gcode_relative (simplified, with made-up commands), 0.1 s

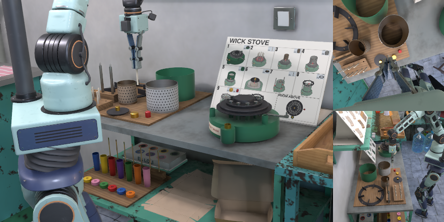R 324 414 1064, 0 0 -100, 51 -86 0, 5. Base. Camera -43 -1182 1408, 27 91 -31, 95 -30 -5

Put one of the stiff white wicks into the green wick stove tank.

G91 G1 X14.8 Y-17.4 Z1.0 A0.0 B0.0 C0.0 S0.0
